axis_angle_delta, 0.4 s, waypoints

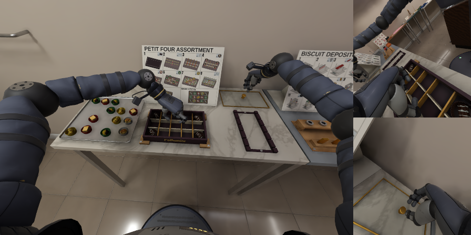R 741 -377 77, 1 0 -100, 100 -3 1, 14, tips 15 32 124, 24 62 125, 7 61 125, -10 40 66, -21 39 59. L 495 26 55, -4 -10 -99, 35 93 -11, 29, tips 16 -17 107, 16 -77 108, 6 -44 74, -10 -41 64, -22 -40 58. Base. Head 2 48. Camera 129 3 491, 67 3 -74, 4 -100 0

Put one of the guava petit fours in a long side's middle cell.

right position: 0.0 0.0 -0.1; gripper: 1.4; thumb: 0.0 0.0 0.0; index: 0.1 0.0 0.0; middle: 0.0 0.0 0.0; ring: 0.0 0.0 0.0; little: 0.0 0.0 0.0
left position: 5.7 13.5 -0.3; rotation: 0.19 -0.04 0.98 21.1; gripper: 2.9; thumb: 0.0 0.0 0.0; index: 0.0 0.0 0.0; middle: 0.0 0.0 0.0; ring: 0.0 0.1 0.2; little: 0.0 0.1 0.1
base: 0.0 0.0 0.0
